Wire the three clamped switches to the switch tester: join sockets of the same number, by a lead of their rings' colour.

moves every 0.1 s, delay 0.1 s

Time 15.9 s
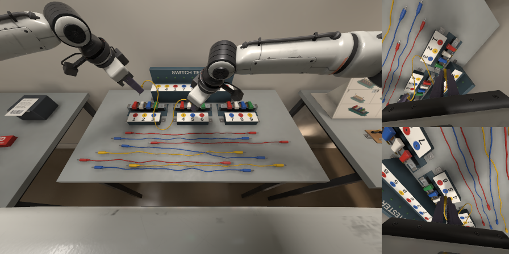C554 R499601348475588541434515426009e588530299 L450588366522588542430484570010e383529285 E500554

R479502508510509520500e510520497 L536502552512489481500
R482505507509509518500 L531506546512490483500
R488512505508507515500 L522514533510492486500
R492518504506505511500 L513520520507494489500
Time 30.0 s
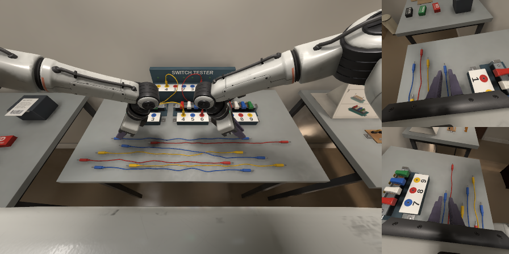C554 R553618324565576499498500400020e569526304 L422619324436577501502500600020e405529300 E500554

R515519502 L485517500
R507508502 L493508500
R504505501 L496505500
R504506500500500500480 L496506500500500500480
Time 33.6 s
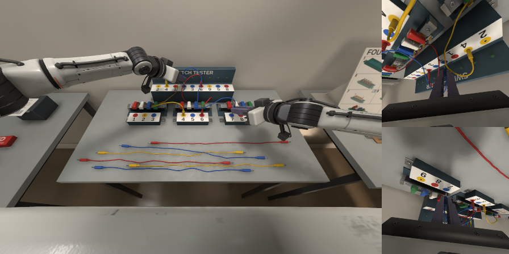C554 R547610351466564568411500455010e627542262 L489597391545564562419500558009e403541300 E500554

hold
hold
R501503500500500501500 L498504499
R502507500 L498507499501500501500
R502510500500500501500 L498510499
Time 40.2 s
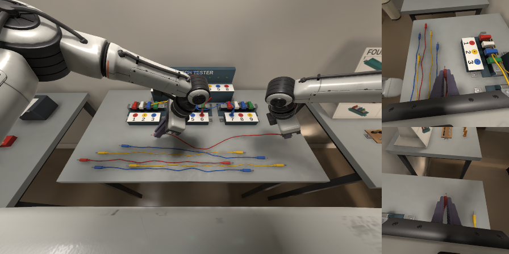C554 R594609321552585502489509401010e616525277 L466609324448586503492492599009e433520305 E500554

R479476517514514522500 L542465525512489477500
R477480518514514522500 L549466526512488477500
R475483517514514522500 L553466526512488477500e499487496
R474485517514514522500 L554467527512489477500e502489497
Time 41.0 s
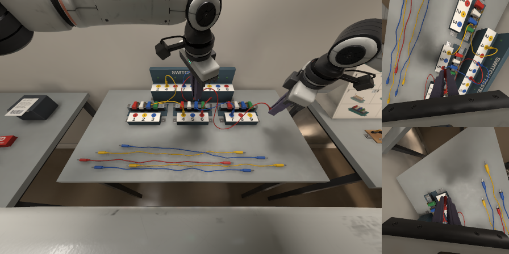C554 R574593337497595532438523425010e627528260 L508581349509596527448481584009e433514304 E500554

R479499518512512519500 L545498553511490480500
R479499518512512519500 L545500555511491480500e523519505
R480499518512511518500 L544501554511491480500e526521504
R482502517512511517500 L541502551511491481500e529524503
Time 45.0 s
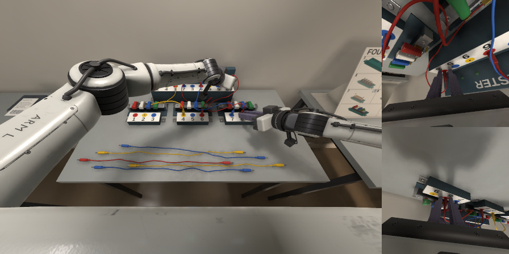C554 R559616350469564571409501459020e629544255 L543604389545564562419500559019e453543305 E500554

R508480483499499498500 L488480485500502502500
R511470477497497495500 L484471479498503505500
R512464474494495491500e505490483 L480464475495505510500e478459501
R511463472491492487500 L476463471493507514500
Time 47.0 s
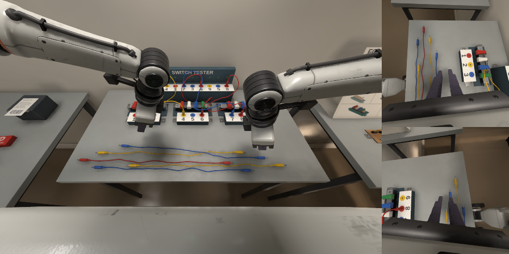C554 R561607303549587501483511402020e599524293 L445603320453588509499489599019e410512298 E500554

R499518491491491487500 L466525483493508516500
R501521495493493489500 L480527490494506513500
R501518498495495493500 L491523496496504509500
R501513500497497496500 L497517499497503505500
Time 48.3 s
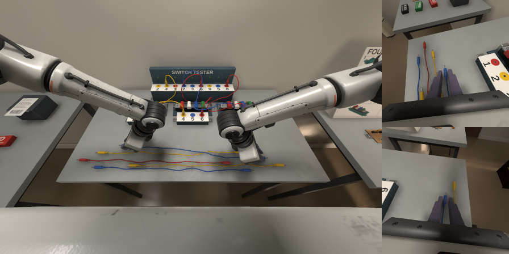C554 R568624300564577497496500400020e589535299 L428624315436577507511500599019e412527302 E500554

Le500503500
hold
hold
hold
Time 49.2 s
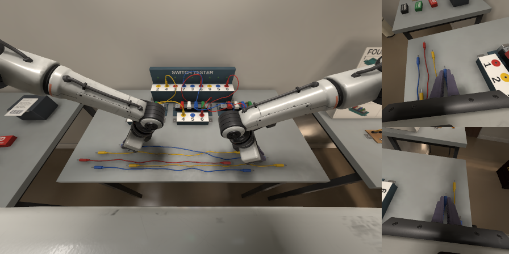C554 R567621301563577497495500400009e590531298 L429621315437577507510499599010e410524301 E500554

R483464520507507512500 L510465510507492487500
R479464528509509517500 L510465515510489482500
R474464535511510521500 L511470518511486479500
R469466540512510522500 L512476519512486478500
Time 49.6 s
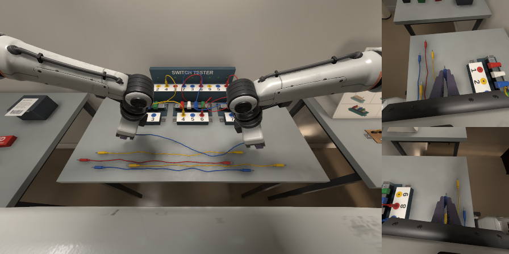C554 R559606311545589501483509402009e599522292 L434606320454588510495486599010e397516293 E500554

R464467543512510522500e506487492 L513481519512486478500
R460468544512511521500 L513484519512486478500
R458468545512511522500 L514485519512486478500e474502477
R459469545512510522500 L515486519512486478500
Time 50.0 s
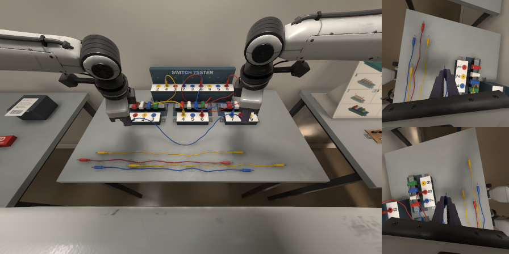C554 R543591330516598513462518409009e600518290 L439597329483597519467476591010e384516283 E500554

R460474547512510522500 L514488519512486478500
R460482551512510522500 L513491520512486478500
R460490555512510521500e491509508 L513495521512487479500
R461497556512510521500 L513498522512487479500
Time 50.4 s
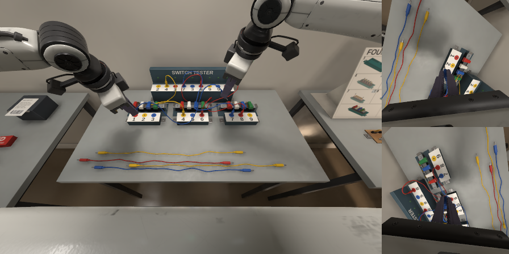C554 R526581351487595529443517420010e597521293 L446593337509593536441476577010e375522274 E500554

R462500558512510521500 L512500522511487479500
R462501558512510521500 L511500523511487479500
R465503554511510520500e482519512 L510501521511488480500
R469506548510509518500 L509504518511489482500
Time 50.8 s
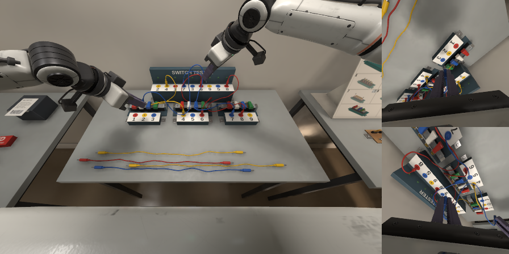C554 R509580376466581548427509432010e590529298 L451593347527580554421487560010e370529269 E500554

R477515534509507514500 L507513513509491486500
R485525521507505510500 L504523508506493490500
R493531510504503507500 L502529504504495493500e499516501
R497533503503502505500 L500531502503497495500
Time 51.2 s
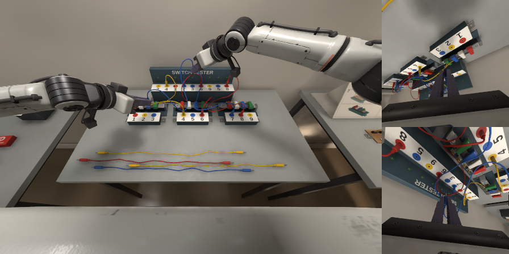C554 R501587390457568560420502440010e586538300 L453600352534567566413497548010e369537268 E500554

R500527500502502503500 L500525501502498497500
R500518499501501502500 L499516500501499498500
R500509499 L500507500
hold
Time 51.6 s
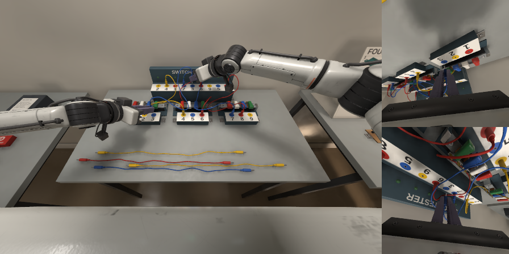C554 R501596390455564562419500442010e587544300 L453609352535564568411500546010e369542268 E500554

hold
hold
R502502500 L500504500
R503505501500500501500 L499508500501500500500
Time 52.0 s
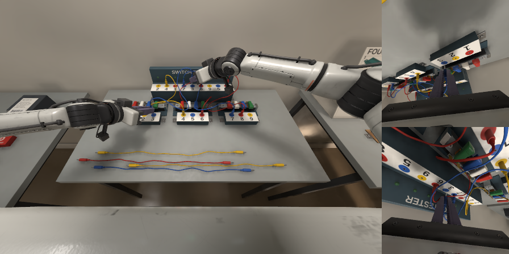C554 R501597390455564562419500442010e587544300 L453610352535564568411500546010e369542269 E500554

R502509501 L499510500
R501512500 L499512500
R501516499498500499500 L499515499498499501500
R502522498495501497500e493502502 L498518497495499502500
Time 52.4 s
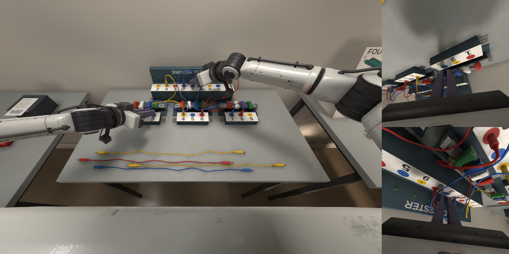C554 R501600391454563562419499442010e587546300 L453614353535563569411499546010e370545269 E500554

R503527497494501496500e490502504 L497522497494499502500
R504530496494501495500 L497525496493499502500
R504531496493500496500 L497523496
L497520496494499502500
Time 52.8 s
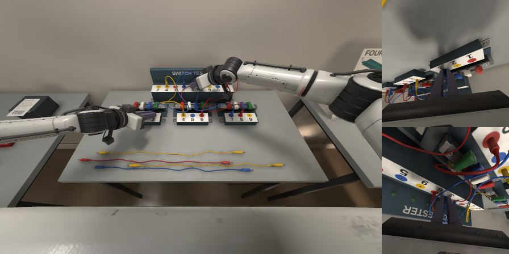C554 R501605391456566561419499442010e585548301 L453617353535565568411499546010e371546271 E500554

L497519496
R503523497495501497500
hold
hold
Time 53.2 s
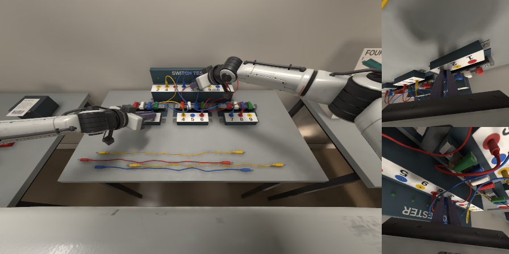C554 R501605391456566561419500442010e585547301 L453617353534565568411500546010e371546271 E500554

R501512499498500500510 L499509498498500501510
R500504500501500502500 L500502500501501500500
R500502501501500502500 L500501500501501500500
R500501500 L500500500
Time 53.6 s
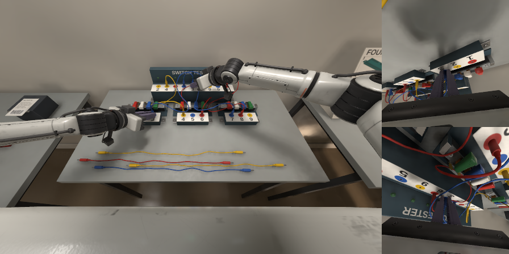C554 R501604390454564562419499441019e587548299 L453617352535564569411499546020e370546269 E500554

R505497498 L499497495
R508491492 L496491490
R512478484499499497500 L491479482499501503500
R516468478497497494500e518472494 L487468476497503506500
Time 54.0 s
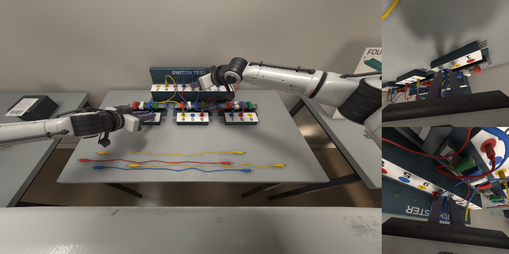C554 R505600386455565562419500441020e592545297 L451612348534565568412498547020e367543265 E500554

R518463472494495489500 L485462472494506510500
R519465467492493485500 L484463471490509515500
R519477459490490481500 L484474472487511519500
R519492453488488478500 L484486473486513521500
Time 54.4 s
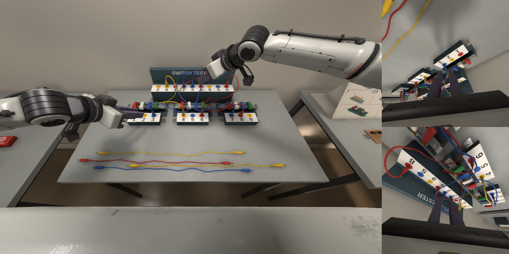C554 R513586372465579550426509433020e597531295 L444598336527579555419487558020e364533258 E500554

R518504448487488476500e493475500 L482497474485514523500
R518511445486488475500e488478502 L480503475485515524500e510481519
R519514444486488474500e485481504 L479505476484515524500
R520515445486487474500 L478505477485514525500
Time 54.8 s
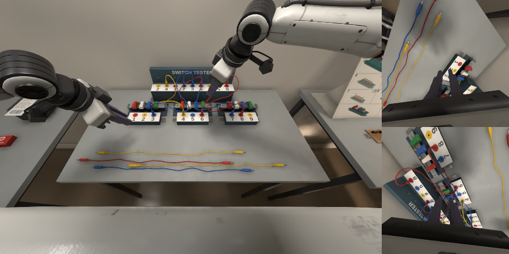C554 R521589349489595529445518419020e594521295 L436597325506594533441477577020e368525264 E500554

R521518447486487474500 L478509478485514525500
R522521449486488475500 L477511480485514524500
R523523451486488475500 L476514480484514524500
R524524453486488475500e471500511 L475515480485514524500
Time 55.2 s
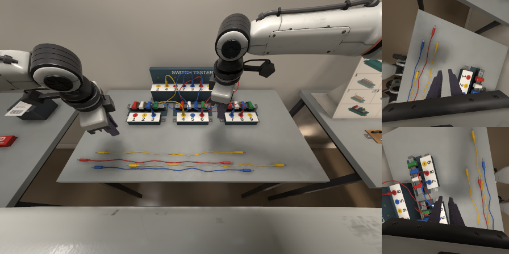C554 R530597327522597510468517407020e586519298 L425602316476596513468480592020e376521275 E500554

R523525456487488475500 L475516481486514524500
R521525459488488476500 L476517484486513523500
R517527468488490479500 L481520488487512520500
R513527478490492482500 L487523491489510517500e529509527
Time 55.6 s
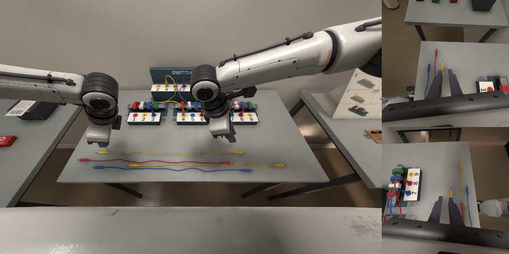C554 R539609310553585499489506401020e572524303 L415609309446584502492493599020e386522287 E500554

R507523488493494487500 L493521495493507512500
R503517496496496493500 L497515498496504507500
L499508499498502503500
R500503500 L500503500
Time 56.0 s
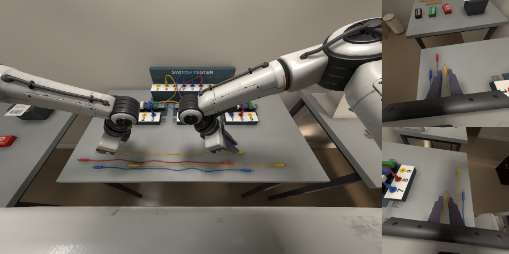C554 R541616307564577497496500400020e564530305 L413616307435576500500500600020e394525294 E500554

R500501500500500500500
hold
R502502500 L499502500
R511512500500501500500 L490513500
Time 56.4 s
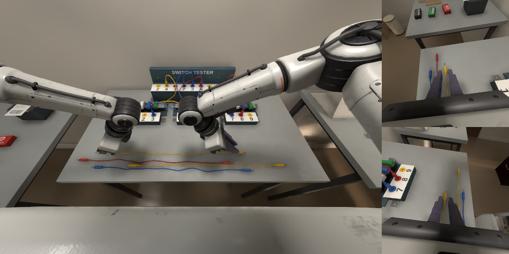C554 R541616307564577497496500400020e564530305 L413616307436576500500500600020e394526294 E500554

R519523500 L481523500500499500500
R517521500 L483521500
R510513499500500500480e503503500 L490513499500500500480
R504506499e500499500 L496505500
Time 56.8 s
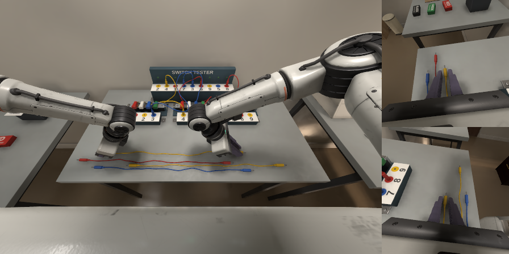C554 R548625307565576496495500400020e568534305 L407625307435576499499500600020e391530292 E500554

L499502500
R500502500
hold
hold
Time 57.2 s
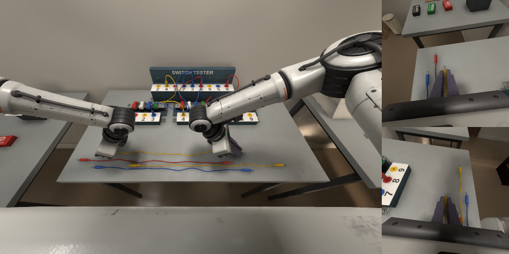C554 R548624307565576497495500400009e568534305 L406624308435576500500500600009e391530292 E500554

R500501500 L500500500
R498496500 L502495501
R495488501501501501500 L505487501501500499500
R489475506503502504500 L509475505503497496500
R483466512504504509500 L511466509505494492500
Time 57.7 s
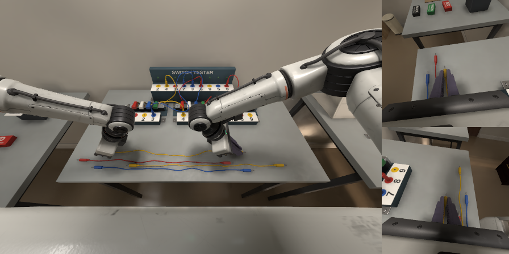C554 R546621307563577497494501400009e569530305 L408621308436577500499499600009e389527290 E500554

R477462521507507514500 L512463516509491486500e478478476
R471462528510510519500 L513465521512488481500e473481469
R463464533511511521500 L515470522514487479500
R456466535512511522500 L518477523514487479500
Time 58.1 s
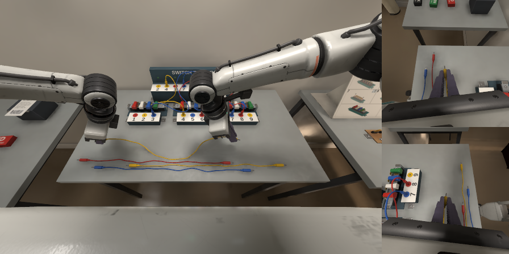C554 R535604317543590501481510402009e576520302 L414605315456590504482487598009e379520279 E500554

R449467536512510522500e499487497 L519482523514487480500
R446468537512510522500e494490499 L519485522513487480500
R445469538512510521500e491493500 L520486522513487479500
R446472539512510521500e489496501 L520486523514487479500
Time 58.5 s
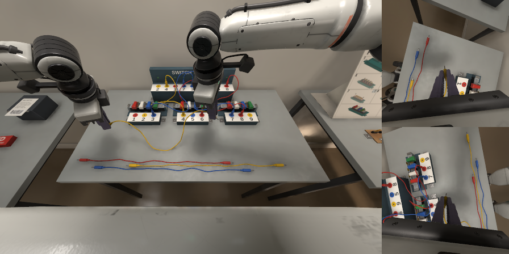C554 R513590333514598513461518410009e574516301 L422597325483597517458477588009e372521269 E500554

R446477542512510521500e486501503 L520488523514487480500
R447483546512510521500e486506504 L519492523513488480500
R449492550512510521500e482511506 L518496524512488481500
R450498553511509520500e479516506 L517498525512488481500
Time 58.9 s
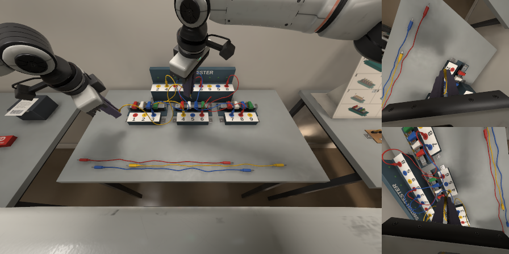C554 R490580353487595530442517420009e566518303 L431593335508593535435478573009e367525263 E500554

R450500555511509520500e475520506 L517499525513488481500
R451501555512509520500e471522506 L516499525513489481500
R453502552512509519500e471523503 L516501523512489482500
R458505548511509518500e468525502 L514504522511489484500
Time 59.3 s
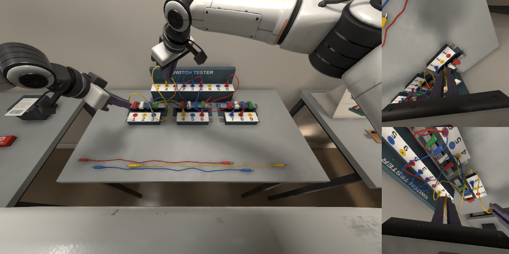C554 R469580376467582547428510432009e553527305 L438592346524580554418487556009e365530260 E500554

R468513537509507515500e476524500 L511512517510491486500
R479523524507505511500e484523500 L507522511508494489500
R489531512505503508500 L503530505505496493500
R496535504503502505500 L501532502503497495500
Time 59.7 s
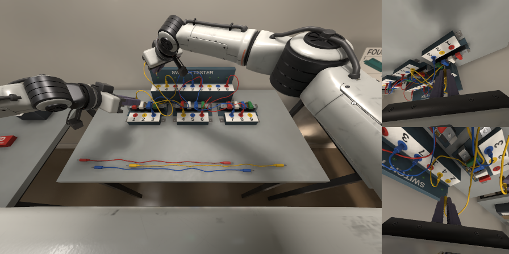C554 R457586391457568560420502440009e546537305 L442599352531567567410497544009e365536261 E500554

R499529500502502503500 L501526500502498497500
R500519499501501502500 L500517500501499498500
R500509499 L500508500
hold
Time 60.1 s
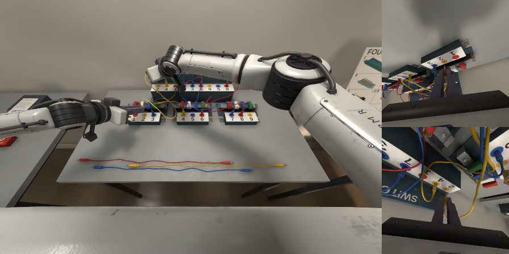C554 R457597391455564562419500442009e547542305 L442609353532564569409500542009e366541261 E500554

hold
hold
R501504500501500499500 L499504499501500501500
R502508500502500499500 L498508499
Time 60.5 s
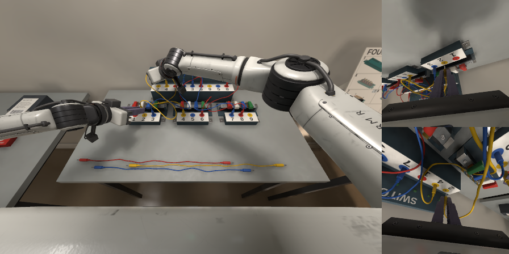C554 R457598391456564562419501442009e547542305 L442610352532564570409499542009e366541261 E500554

R502511500 L499510500501500500500
R501512501 L500511500
R501515500498501499500 L499514499498499501500
R501520499497501497500e490504498 L498519497495499501500
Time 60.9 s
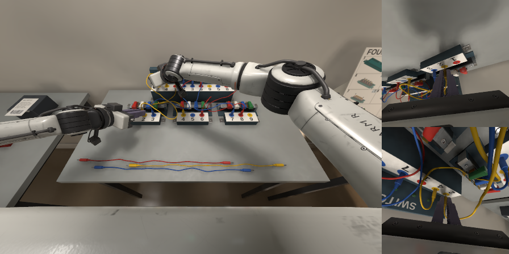C554 R457602391456564563419501442009e546545305 L442614353532564570409499542009e366543262 E500554

R502523498496501497500 L497521497494499501500
R502526498494500496500 L496525496493499502500
R503524498
L496521496
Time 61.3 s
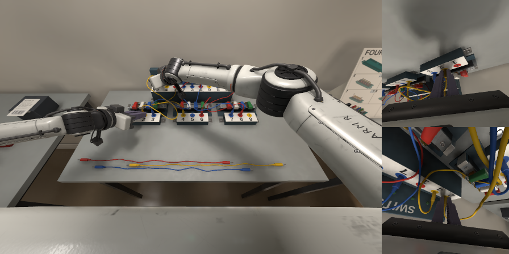C554 R457604393456564563419501442009e544546306 L442616354531565570409499542009e366544264 E500554

R503524498495501496500
hold
hold
R502513498498500498510 L498510498498500500510
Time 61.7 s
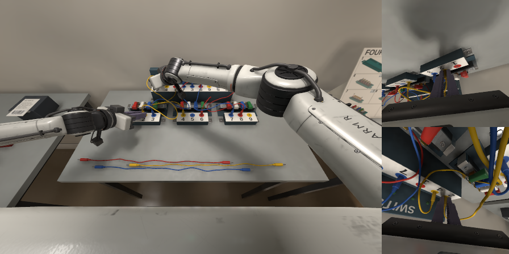C554 R457604392456564563419501442009e544546306 L442617353531565569409499542009e366544264 E500554

R501504499500500500500 L499503500501500500500
R500502499500500500500 L500501500501500500500
R501501499 L499500500
R503497495 L498495496
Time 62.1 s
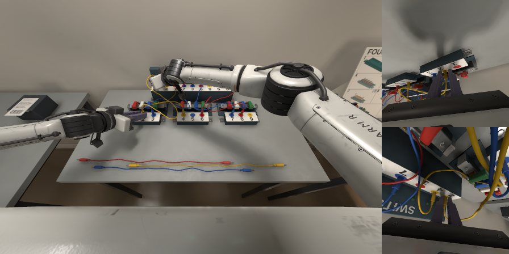C554 R457604391456563564419502442019e547546305 L442616352532563571409499542019e366545261 E500554

R507489491499500499500 L495489490499500501500
R512478483498499497500 L492478481498502503500
R517469477497497494500 L488468475496504506500
R521463470494494489500 L486462471493506511500
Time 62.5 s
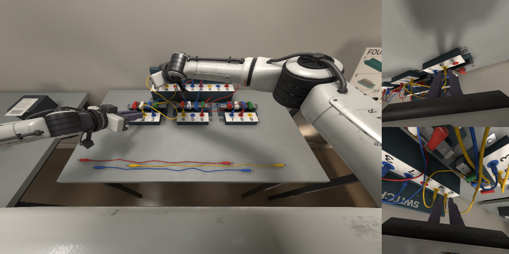C554 R462595384457566561420504440019e555538306 L438607345531567568410496544019e363540253 E500554

R523464464491492484500e514456498 L485463469490509515500
R527477455489490480500 L484475468488512519500
R532493447488489477500 L482488468486515521500
R535506441487489476500 L480498469484515523500e503487509
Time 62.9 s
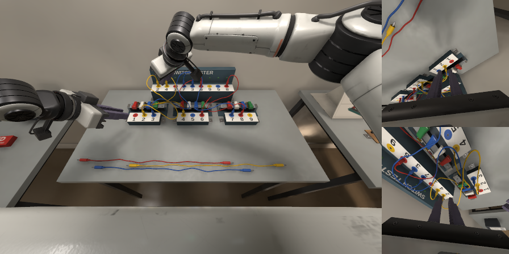C554 R474585365471584546431515429019e562523305 L431596331521583551422482560019e361535247 E500554

R537512437486488475500e503482496 L478503470484515524500
R539516435486488474500e500484496 L475505471484515525500
R541516437486488474500e497488497 L474507471484515525500
R543519439486488475500e496492498 L474509473485515524500
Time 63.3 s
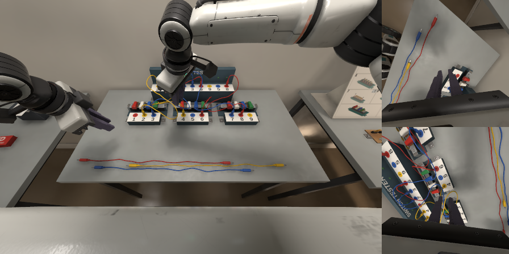C554 R490590338498597525452521415019e563516303 L421598318497596528447475581019e363529254 E500554

R544521442486488475500 L473511474485515524500
R546523444486488474500 L472514475485515524500
R547525446486488474500 L471515477485515524500
R546526448486489475500 L472516477485514524500
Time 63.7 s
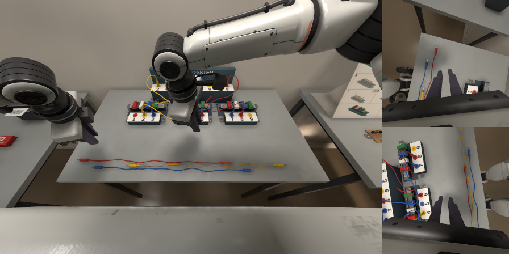C554 R509600314531595509476517404019e561517303 L409603307467594511476480595019e367527263 E500554

R544526452486489476500e481512503 L474517479485514523500
R535527462488490478500e476516503 L479521484487513521500
R525527474490491482500 L484523489489511517500
R514523486493494487500 L491521494492507512500
